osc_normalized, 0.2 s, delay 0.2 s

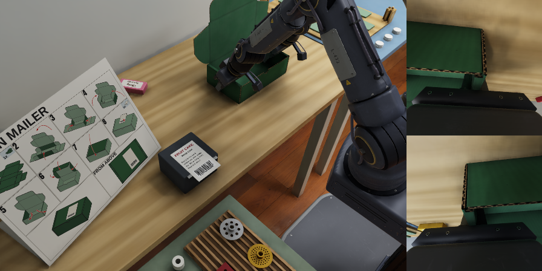R 599 -89 23, 48 -1 -88, 2 100 0, 9. L 603 146 22, 48 -1 -87, 2 100 0, 10. Base. Camera -30 830 808, 49 -46 -74, -69 -72 0

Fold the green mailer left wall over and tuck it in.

[0.001, 0.001, 0.005, 0.000, 0.000, 0.000, 0.27, -0.002, 0.002, 0.036, 0.001, -0.008, 0.000, 0.26, 0.000, 0.000, 0.000]
